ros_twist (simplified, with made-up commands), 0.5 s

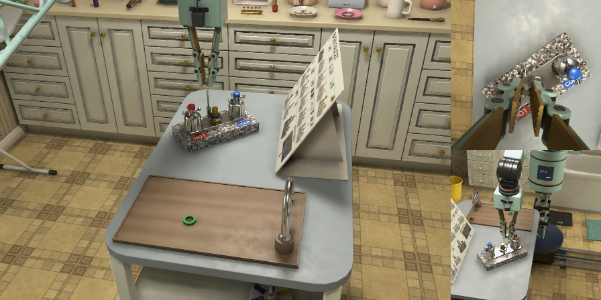R 1058 -107 176, -2 0 -100, -1 -100 0, 15. Base. Camera -140 -466 765, 80 21 -56, 23 -97 -3

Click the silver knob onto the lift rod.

twist: {linear: {x: 0.010, y: 0.002, z: -0.024}, angular: {x: 0.01, y: 0.00, z: 0.00}}
gripper: {position: 0.000}
cmd_vel: {linear: {x: 0.000, y: 0.000}, angular: {z: 0.000}}
